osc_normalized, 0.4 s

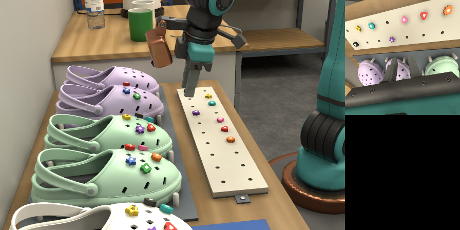R 431 340 97, 23 -12 -97, -35 92 -19, 27. Camera 263 1239 446, 20 -89 -41, -98 -21 -3

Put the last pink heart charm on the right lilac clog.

[-0.302, -0.082, -0.255, 0.116, 0.248, 0.114, 0.52]
